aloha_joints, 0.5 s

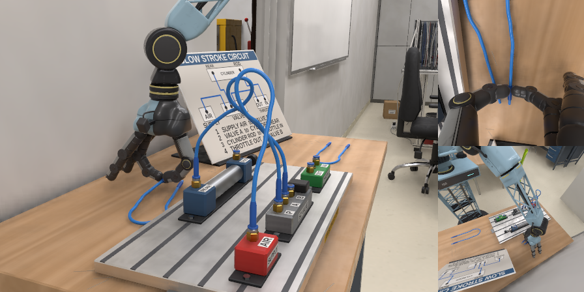R joints -11 64 5 75 -9 38 34, 851 193 18, 5 -1 -100, 97 -23 5, 1, tips 0 -14 159, 30 109 169, 0 10 161, -30 108 169. Torso joints 647. Base. Camera 604 1073 319, 14 -96 -24, -99 -14 0
[-0.195, 1.116, 0.086, 1.316, -0.160, 0.671, 0.587, 0.00, 0.000, -0.014, 0.159, 0.030, 0.109, 0.169, 0.000, 0.010, 0.161, -0.030, 0.108, 0.169, 0.647, 0.000, 0.000, 0.000]

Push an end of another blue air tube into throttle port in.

[-0.193, 1.091, 0.088, 1.325, -0.157, 0.688, 0.584, 0.00, 0.000, -0.006, 0.154, 0.030, 0.099, 0.175, 0.000, -0.003, 0.153, -0.030, 0.095, 0.177, 0.647, 0.000, 0.000, 0.000]
